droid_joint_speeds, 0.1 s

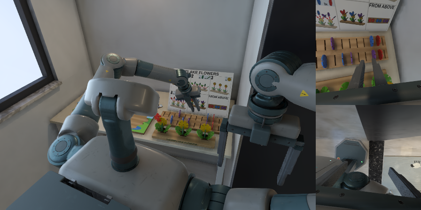R joints 6 122 58 140 -21 95 -109, 185 -277 421, 0 0 -100, 0 -100 0, 128. L joints 111 18 -120 85 -82 47 77, 763 32 166, 37 -23 -90, 14 -94 30, 22. Torso joints 612. Base. Camera -216 -247 845, 74 40 -54, 44 -89 -5

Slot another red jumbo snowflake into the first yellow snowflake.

[0.00, 0.00, 0.00, 0.00, 0.00, 0.00, 0.00, 0.00, -0.29, -0.83, -0.01, -1.11, 0.18, 0.59, -0.46, 0.82, 0.000, 0.000, 0.000, 0.00]
